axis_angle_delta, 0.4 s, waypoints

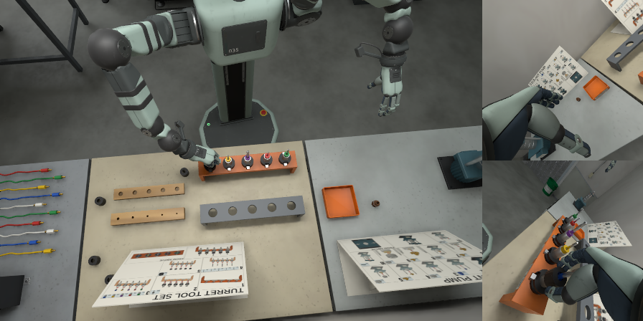R 428 -205 147, 0 0 -100, 36 93 0, 37, tips 13 14 104, 20 64 106, 5 64 105, -8 34 56. L 429 345 355, 0 0 -100, -100 0 0, 81, tips 13 10 103, 18 -89 104, 3 -89 105, -11 -90 102. Base. Camera 785 -162 1087, -33 7 -94, 23 97 0

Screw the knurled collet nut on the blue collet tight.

right position: 0.0 0.0 0.0; rotation: 0.00 0.01 1.00 50.6; gripper: 3.7; thumb: 0.0 0.0 0.0; index: 0.0 0.0 0.0; middle: 0.0 0.0 0.0; ring: 0.0 0.0 0.0
left position: 0.0 0.0 0.0
base: 0.0 0.0 0.0
